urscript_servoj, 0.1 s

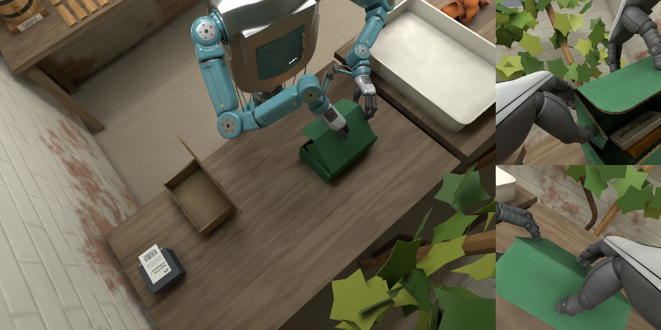R joints 64 15 -58 109 39 -93 66, 475 27 959, -15 24 -96, 98 19 -11, 76, tips 15 1 125, 21 92 126, 4 93 125. L joints 15 53 -42 131 -26 -38 91, 472 147 927, 57 -45 -69, -78 -1 -63, 45, tips 15 -16 124, 21 -76 126, 4 -76 125. Torso joints 290. Base. Camera 837 -388 1927, -37 7 -93, 46 88 -11
servoj([1.1132, 0.2535, -1.0140, 1.8990, 0.6781, -1.6181, 1.1515]) # right
rq_move(53) # right
set_thumb([0.015, 0.001, 0.125]) # right
set_index([0.021, 0.092, 0.126]) # right
set_middle([0.004, 0.093, 0.125]) # right
servoj([0.2587, 0.9166, -0.7359, 2.2943, -0.4614, -0.6667, 1.5903]) # left
rq_move(135) # left
set_thumb([0.015, -0.016, 0.124]) # left
set_index([0.021, -0.076, 0.126]) # left
set_middle([0.004, -0.076, 0.125]) # left
set_torso([0.290])
set_base([0.000, 0.000, 0.0000])

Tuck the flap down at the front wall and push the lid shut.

servoj([1.0780, 0.2717, -1.0451, 1.9159, 0.5948, -1.5532, 1.1529]) # right
rq_move(47) # right
set_thumb([0.015, -0.001, 0.125]) # right
set_index([0.021, 0.093, 0.125]) # right
servoj([0.2594, 0.9148, -0.7363, 2.2936, -0.4615, -0.6676, 1.5898]) # left
rq_move(142) # left
set_thumb([0.016, -0.018, 0.125]) # left
set_index([0.021, -0.074, 0.125]) # left
set_middle([0.004, -0.077, 0.125]) # left
set_base([0.000, 0.000, 0.0001])
